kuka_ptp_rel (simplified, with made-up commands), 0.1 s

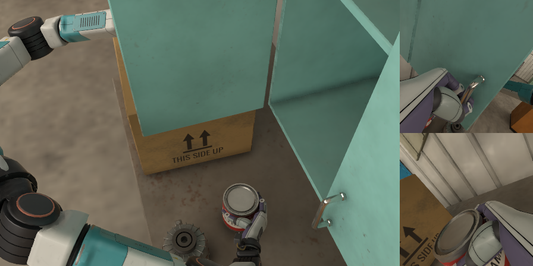R joints 51 55 -114 64 -117 -51 -84, 503 -308 111, 28 92 -26, 96 -29 0, 93, tips 14 -9 122, 20 108 116, 3 105 123, -14 106 119, -28 100 99. L joints 78 27 -68 92 136 -65 14, 390 -95 525, -81 -38 -44, -42 91 -1, 0, tips 14 -44 121, 22 -49 119, 3 -47 121, -13 -52 120, -28 -50 106. Torso joints 649. Camera 32 -644 1231, 42 44 -80, 69 -72 -4

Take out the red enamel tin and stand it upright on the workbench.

R: PTP_REL {A1 -0.78, A2 -1.01, A3 0.06, A4 -1.64, A5 0.07, A6 -0.70, A7 0.30}
R: GRIP(85.4)
